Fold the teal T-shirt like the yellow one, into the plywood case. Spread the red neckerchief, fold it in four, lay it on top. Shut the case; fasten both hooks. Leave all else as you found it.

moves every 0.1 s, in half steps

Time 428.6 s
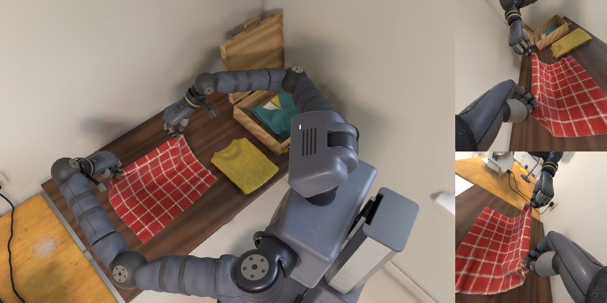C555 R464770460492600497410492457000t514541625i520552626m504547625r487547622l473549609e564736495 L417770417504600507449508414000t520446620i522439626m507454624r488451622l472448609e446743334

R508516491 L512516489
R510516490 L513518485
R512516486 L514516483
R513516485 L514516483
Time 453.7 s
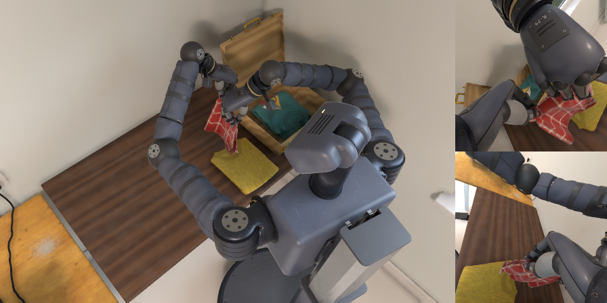C555 R512745455500600500401500487000t513538625i521550625m504549627r488547622l472549609e606726483 L506745484500600500404500473000t516461625i521448626m504452625r487453622l472451609e461732414

hold
hold
hold
hold
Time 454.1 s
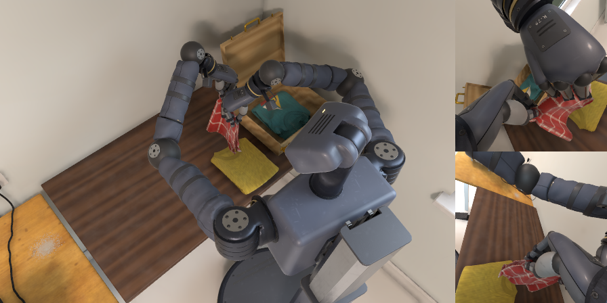C555 R512745455500600500401500487000t513538625i521550625m504549627r488547622l472549609e606726483 L506746484500600500404500473000t516461625i521448626m504452625r487453622l472451609e461733414

hold
hold
hold
L498500499
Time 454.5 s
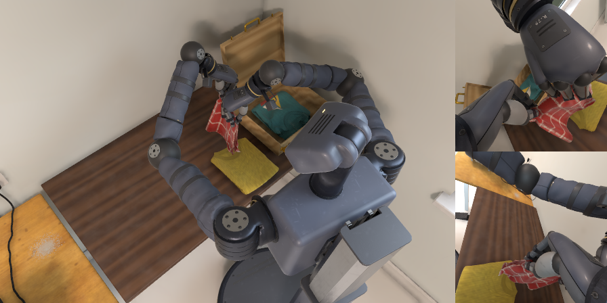C555 R512745455500600500401500487000t513538625i521550625m504549627r488547622l472549609e606726483 L506746484500600500404500473000t516461625i521448626m504452625r487453622l472451609e461733414

R498500499 L497500498 B500500499
R497500498 B500500497
R497500498500498500500 L497498498500498500500 B500500494
R497500498 L495498497 B500500492
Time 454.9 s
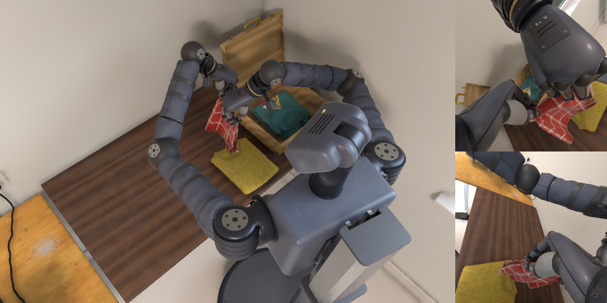C555 R512745456500600500401500487000t513538625i521550625m504549627r488547622l472549609e606726483 L506745484500600500404500473000t516461625i521448626m504452625r487453622l472451609e461733415

R495500497 L493500495500498500500 B500500491
R492500494500498500500 L487500494500498500500 B500500489
R489498492500496500500 L483500493500496500500 B500500487
R487498491500496500500 L482500490500496500500 B500500486
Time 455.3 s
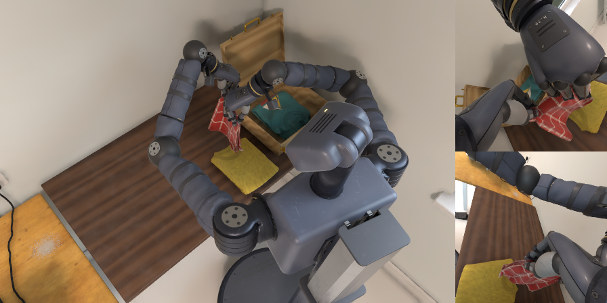C555 R514745456500600500401500488000t513538625i521550625m504549627r488547622l472549609e608726482 L508745485500600500403500474000t516461625i521448626m504452625r487453622l472451609e461733417

R484500489500496500500 L481500489500496500500 B500500485
R481500489500494500500 L476500488500494500500 B500500483
R481500489500494500500 L475500487500494500500 B500500481
R479500488500494500500 L471500485500494500500 B500500480
